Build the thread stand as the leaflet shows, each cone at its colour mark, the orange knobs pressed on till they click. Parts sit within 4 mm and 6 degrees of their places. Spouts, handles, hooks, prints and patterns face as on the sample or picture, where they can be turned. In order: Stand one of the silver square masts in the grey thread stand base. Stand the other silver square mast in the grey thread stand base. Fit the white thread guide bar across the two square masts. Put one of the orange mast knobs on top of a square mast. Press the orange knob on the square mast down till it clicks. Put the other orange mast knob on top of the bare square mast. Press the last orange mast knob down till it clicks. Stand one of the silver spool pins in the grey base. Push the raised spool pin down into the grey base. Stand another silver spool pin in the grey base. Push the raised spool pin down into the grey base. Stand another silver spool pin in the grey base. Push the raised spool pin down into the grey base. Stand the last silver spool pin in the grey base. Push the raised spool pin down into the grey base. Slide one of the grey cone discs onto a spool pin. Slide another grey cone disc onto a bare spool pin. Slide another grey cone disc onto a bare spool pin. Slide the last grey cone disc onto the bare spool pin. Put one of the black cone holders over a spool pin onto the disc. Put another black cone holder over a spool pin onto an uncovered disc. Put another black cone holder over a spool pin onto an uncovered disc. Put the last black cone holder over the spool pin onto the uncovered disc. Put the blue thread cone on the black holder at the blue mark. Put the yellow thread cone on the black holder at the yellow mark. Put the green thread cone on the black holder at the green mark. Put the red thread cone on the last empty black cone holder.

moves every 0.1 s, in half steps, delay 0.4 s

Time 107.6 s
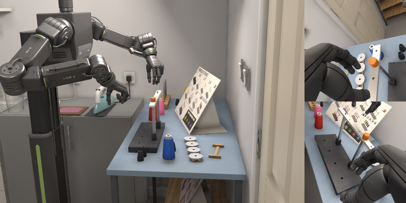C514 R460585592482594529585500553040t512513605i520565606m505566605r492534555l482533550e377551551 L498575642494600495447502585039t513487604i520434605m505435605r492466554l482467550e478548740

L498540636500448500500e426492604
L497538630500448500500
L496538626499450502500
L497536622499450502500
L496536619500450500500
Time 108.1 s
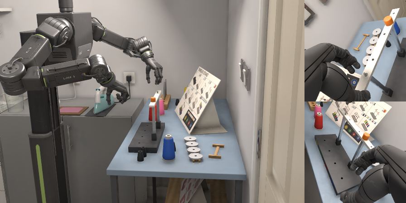C514 R460585592482594529585500553040t512513605i520565606m505566605r492534555l482533550e377551551 L498583670496600491422502563040t513487604i520434605m505434605r492466555l482467550e464550765

L495536615500450500500
L493536614500450500500
L494534612500450500500
L494534612500450500500
L494534612500450500500
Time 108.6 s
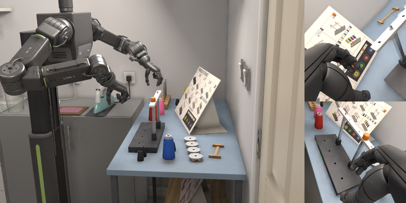C514 R460585592482594529585500553040t512513605i520565606m505566605r492534555l482533550e377551551 L498591698499599489404502528040t513487604i520434605m505434605r492466555l482467550e449545781

L494534612498450499500
L492532612498448499500
L492532612500448500500
L491532614500450500500
L493532616500450500500
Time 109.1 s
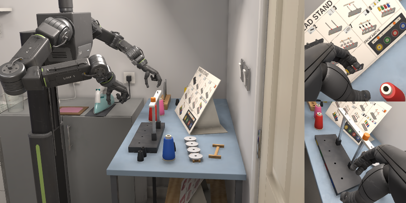C514 R460585592482594529585500553040t512513605i520565606m505566605r492534555l482533550e377551551 L497598721503599488400502493040t513487604i520434605m505434605r492466555l482467550e437538789

L492530618500450500500
L492530620499450502500
L491528624500450500500
L492528628498450499500
L492530635498450499500
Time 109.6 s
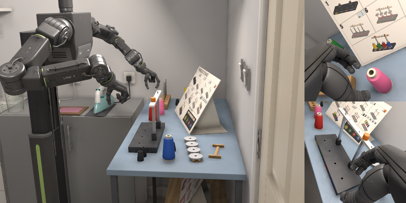C514 R460585592482594529585500553040t512513605i520565606m505566605r492534555l482533550e377551551 L496605742506599489408501461040t513487604i520434605m505434605r492466555l482467550e430529794

L493530639500450500500
L494532642500452500500
L496534642500454500500
L498540643500458500500
L500546637500462500500
